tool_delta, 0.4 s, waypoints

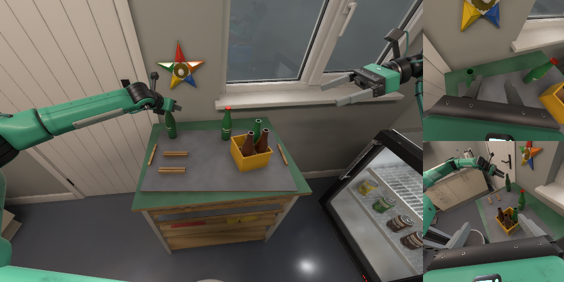R 358 229 454, -86 49 12, 19 11 98, 110. L -173 395 653, 30 63 72, 92 -1 -38, 52. Camera 628, 0 68 73, 100 0 0

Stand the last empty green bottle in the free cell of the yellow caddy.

R500500500 L501437505504500497503
